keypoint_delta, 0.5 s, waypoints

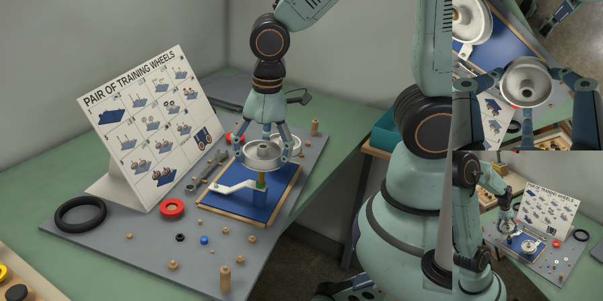R 81 470 745, 0 100 0, -21 0 -98, 81, tips 0 -50 146, 42 24 146, -42 24 146. Base. Camera 644, 0 53 85, 100 0 0

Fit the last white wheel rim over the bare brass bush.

R500533500497499485503500514t500512498i483490496m517491497 B500500500
